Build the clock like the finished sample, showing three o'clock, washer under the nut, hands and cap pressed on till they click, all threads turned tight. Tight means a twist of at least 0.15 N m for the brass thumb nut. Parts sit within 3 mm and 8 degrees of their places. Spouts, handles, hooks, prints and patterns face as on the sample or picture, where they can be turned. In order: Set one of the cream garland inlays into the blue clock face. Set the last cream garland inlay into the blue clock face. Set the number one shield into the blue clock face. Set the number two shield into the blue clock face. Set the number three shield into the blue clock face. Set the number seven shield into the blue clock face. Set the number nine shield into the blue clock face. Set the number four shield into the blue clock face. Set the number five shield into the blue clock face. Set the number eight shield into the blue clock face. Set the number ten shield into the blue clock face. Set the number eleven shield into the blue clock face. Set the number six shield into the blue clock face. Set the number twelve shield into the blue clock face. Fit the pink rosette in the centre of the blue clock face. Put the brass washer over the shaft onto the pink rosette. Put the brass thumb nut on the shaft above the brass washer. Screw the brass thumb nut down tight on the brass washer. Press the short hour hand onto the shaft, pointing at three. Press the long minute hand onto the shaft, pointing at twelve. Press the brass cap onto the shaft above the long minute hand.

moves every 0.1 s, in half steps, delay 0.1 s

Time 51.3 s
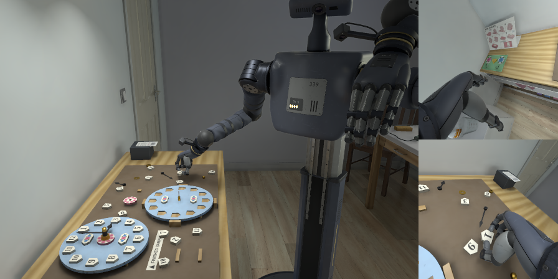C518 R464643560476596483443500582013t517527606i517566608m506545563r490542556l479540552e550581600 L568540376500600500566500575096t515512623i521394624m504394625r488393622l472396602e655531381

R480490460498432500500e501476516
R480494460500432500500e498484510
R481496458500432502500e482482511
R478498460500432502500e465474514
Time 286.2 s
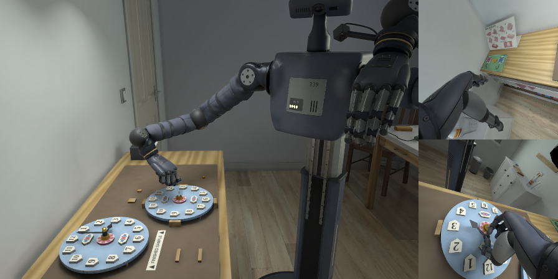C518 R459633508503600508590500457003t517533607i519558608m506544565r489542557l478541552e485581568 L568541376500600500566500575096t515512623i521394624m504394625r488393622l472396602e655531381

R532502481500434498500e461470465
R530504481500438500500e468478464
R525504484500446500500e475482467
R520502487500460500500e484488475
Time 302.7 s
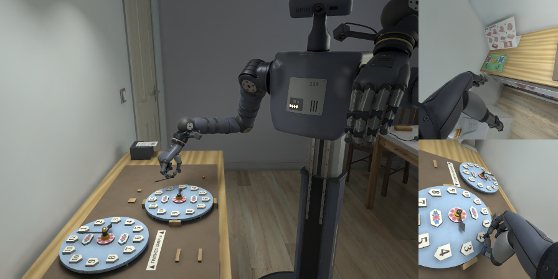C518 R459632527505600494425500434003t518533606i518558608m507545564r490542557l478542552e540594588 L568540376500600500566500575096t515512623i521394624m504394625r488393622l472396602e655531381

R527506427500568500500e541568387
R526506431500564500500e522548408
R522504441500556500500e503530434
R515504460502540500500e496518455
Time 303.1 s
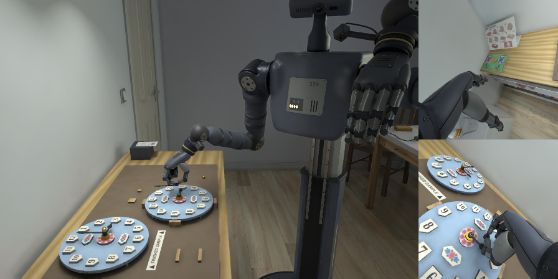C518 R465633509501600491402500483003t518533606i518558608m507545564r490542557l478542552e548608567 L569541375500600500566500575096t515512623i521394624m504394625r488393622l472396602e655531381

R508502477502524500500e495510473
R504502490500512500500e496504489
Re498502498
hold
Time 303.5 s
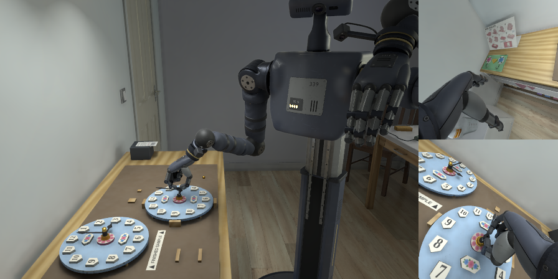C518 R468633502499600492400499504003t518533606i518558608m507545564r490542557l478542552e548611560 L568540376500600500566500575096t515512623i521394624m504394625r488393622l472396602e655531381

hold
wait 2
R500502502500498498500e490498509
R500504502503496496500e481496515
R500506502503496494500e477494518
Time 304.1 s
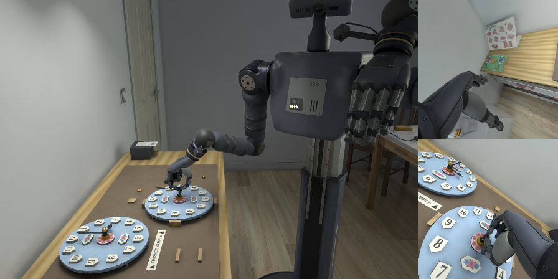C518 R468634503500600492400500504003t518533606i518558608m507545564r490542557l478542552e547611560 L569540376500600500566500575096t515512623i521394624m504394625r488393622l472396602e655531381

R500506502503496494500e477492516
R500508500
R500508500501498496500
hold
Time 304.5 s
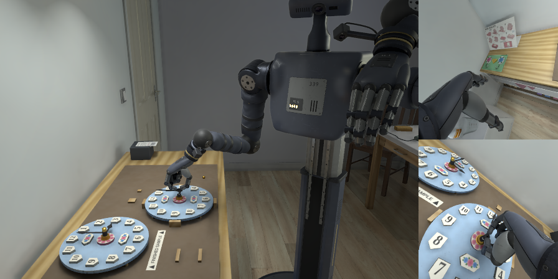C518 R468635503503600494400503501003t518533606i518558608m507545564r490542557l478542552e543609563 L568540376500600500566500575096t515512623i521394624m504394625r488393622l472396602e655530381

R500502500500500500500
hold
hold
hold
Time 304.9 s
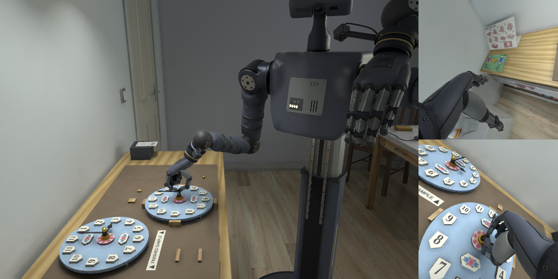C518 R468636503504600494400504501003t518533606i518558608m507545564r490542557l478542552e543609563 L568540376500600500566500575096t515512623i521394624m504394625r488393622l472396602e655531381

R500504500t501508496i502492496m500500501r500500501l501499501
R500508500t502514492i503486492
R500510500t502518489i504483489m499500500r500501500
R500508500t502519489m500500499r500501499l500501499
Rt502520488i504482488m500500498r500501498
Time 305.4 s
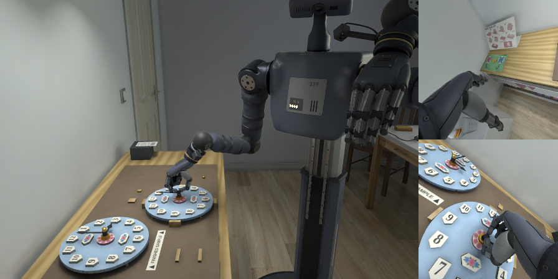C518 R468637503504600494400504501003t518533607i518558608m506545565r490542558l479541553e543609563 L568540376500600500566500575096t515512623i521394624m504394625r488393622l472396602e655531381

Rr500501498
Rl500500499
hold
hold
R500502500500498500500
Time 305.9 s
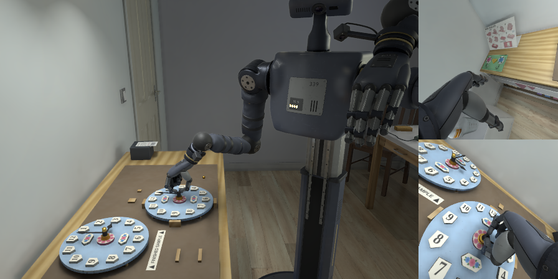C518 R468638503504600494400504501003t518533607i518558608m506545563r490543556l478542551e543609563 L568540376500600500566500575096t515512623i521394624m504394625r488393622l472396602e655531381

R500502500500496500500
R500504500
hold
R500508500
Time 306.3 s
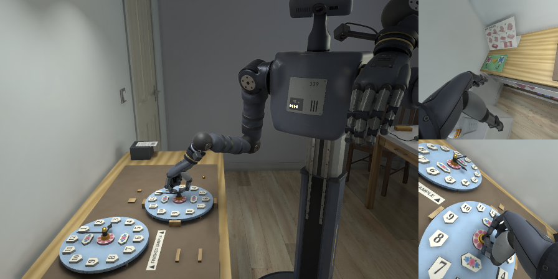C518 R468638503504600494400504499003t518534607i518558608m506545563r490543556l478542551e543609564 L569540376500600500566500575096t515512623i521394624m504394625r488393622l472396602e655531381

R500514500
R500520502
R500524502
R500528502
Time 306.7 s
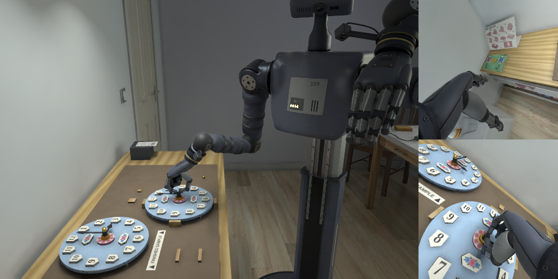C518 R468638503503600493400503499003t518534606i518558608m506545563r490543556l478542551e544609564 L569540376500600500566500575096t515512623i521394624m504394625r488393622l472396602e655530381

R500532502
R500534502
hold
R498534500
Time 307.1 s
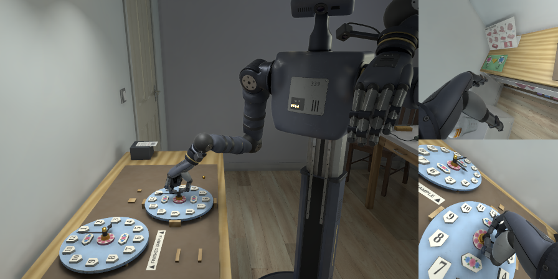C518 R468639503502600493400502499003t518534605i518559607m506545563r490543556l478542551e544609564 L570540376500600500566500575096t515512623i521394624m504394625r488393622l472396602e655530381

Rt501519491
hold
hold
R498536502
R498540502
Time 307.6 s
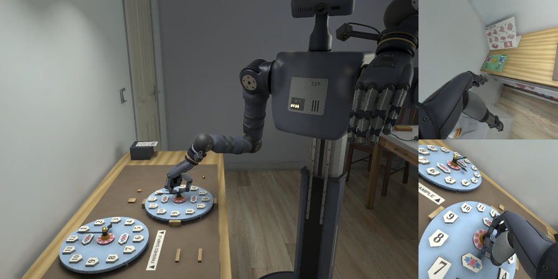C518 R468639503502600493400502499003t518534605i518559607m506545563r490543556l478542551e544609564 L570540376500600500566500575096t515512623i521394624m504394625r488393622l472396602e655531381

R498540500
R500538500
hold
hold
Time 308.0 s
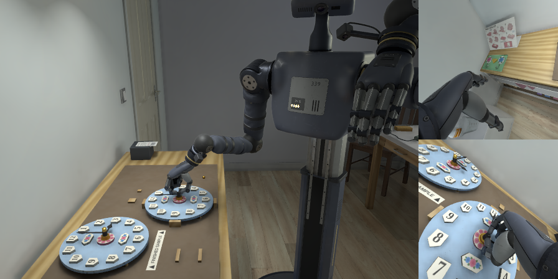C518 R468640503502600492400502499003t518533605i519558606m506545563r490543556l478542551e545609564 L570540376500600500566500575096t515512623i521394624m504394625r488393622l472396602e655531381

R500534500
R500528500
R500518500e493500503
R500506500
R500502500
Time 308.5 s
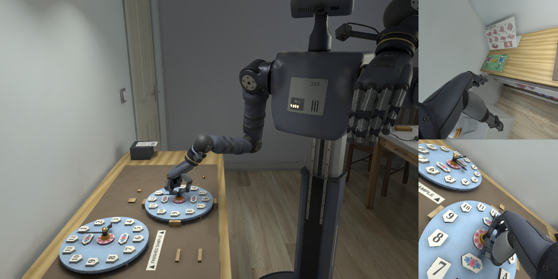C518 R468639503503600493400503499003t517533606i519558606m506545563r490543556l478542551e544609565 L569540376500600500566500575096t515512623i521394624m504394625r487393622l472396602e655531381

R500498500t502515492i503486493
R500496498t501505497i501495497
R500496498t500499499i500501499
Rt500497500i500503499
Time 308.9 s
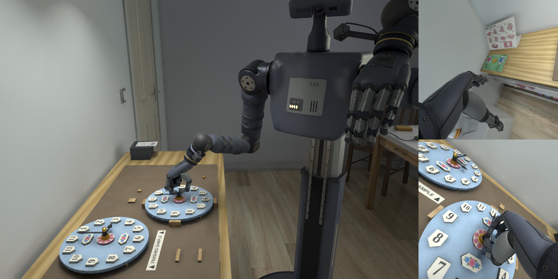C518 R468639503504600494400504499003t517533607i518557608m506545563r490543556l478542551e543609565 L569540376500600500566500575096t515512623i521394624m504394625r487393622l472396602e655531381

Rt500496501i500504499
Rt500496500i499506500m500500501r500500501l500500501
Rm500499505r500497503l501498503
Ri499503501m500500506r500498506l501498505
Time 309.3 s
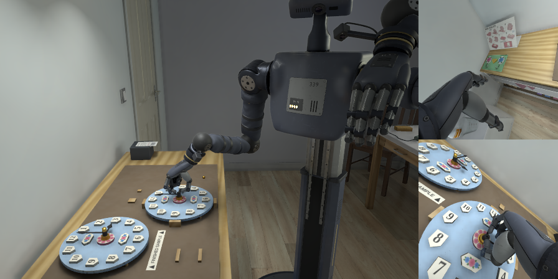C518 R468638503504600494400504499009t517529607i518562607m506545563r490543556l478542551e543609565 L568540376500600500566500575096t515512623i521394624m504394625r488393622l472396602e655531381

Ri500502501m500500506r500499504l501499503
Rm500500506r500500503l500500502
Rm500499505r500500502l500500502
hold
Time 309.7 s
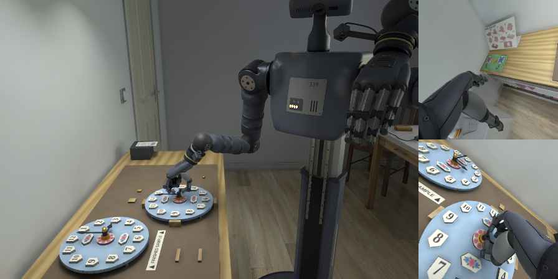C518 R468638503504600494400504499011t517528606i518565608m506544571r490541561l478540555e543609565 L568540376500600500566500575096t515512623i521394624m504394625r488393622l472396602e655531381

R500494502r500500502
R501488504500498500500r500500502l501500502
R506480513500494500500r500500502
R509476528500488500500r500500502
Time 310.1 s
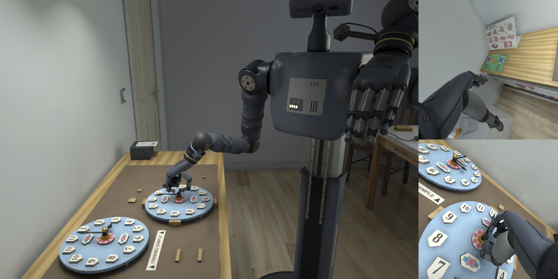C518 R468637503504600494400504498011t517528606i518565608m506543574r490541564l478540558e542609565 L568540376500600500566500575096t515512623i521394624m504394625r488393622l472396602e655531381

R518478552500478502500l500500501
R526482573500468502500
R532490589498462502500
R535494595498458502500
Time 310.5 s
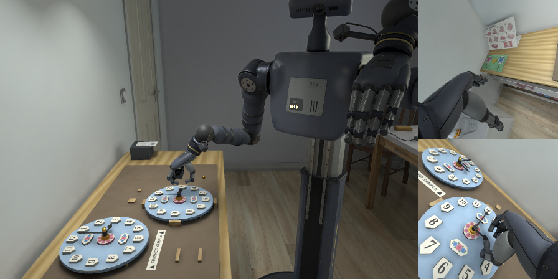C518 R470633511504600495401503486011t517528606i518565608m506543574r490541565l479539559e546601579 L568541375500600500566500575096t515512623i521394624m504394625r488393622l472396602e655531381

R536498597498458502500
R534500597498458500500e553382582
R534506597498458500500e556400552
R532512597498460502500e558426526
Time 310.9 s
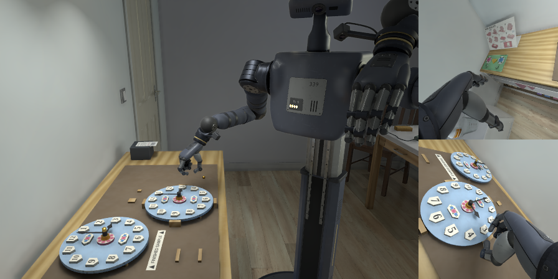C518 R479632534505600495412502453011t517528606i518565608m506543574r490541566l478539559e557576602 L568540376500600500566500575096t515512623i521394624m504394625r488393622l472396602e655531381

R531524592498462502500e557464502
R528538584498464502500e547494488
R526548573498466502500e534518479
R520550560500472500500e523534473
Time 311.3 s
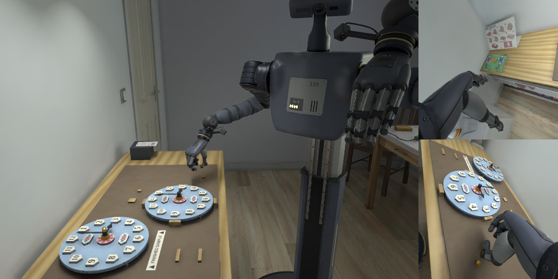C518 R485635552506600495426501433011t517528606i518565608m506543574r490541566l478539559e569567604 L569540376500600500566500575096t515512623i521394624m504394625r487393622l472396602e655531381

R516538539500480500500e512532478
R510524522500486500500e505522485
R504510511
hold
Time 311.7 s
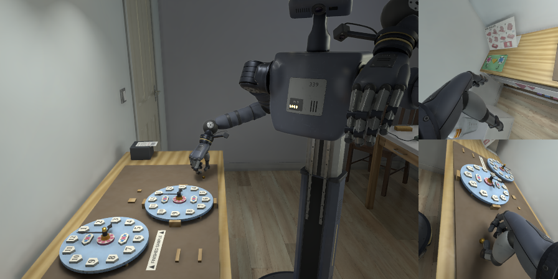C518 R489644563506600495439499420011t517528606i518565608m506543574r490541566l478539559e572573599 L568540376500600500566500575096t515512623i521394624m504394625r488393622l472396602e655531381

hold
hold
hold
R500504500
R500510500
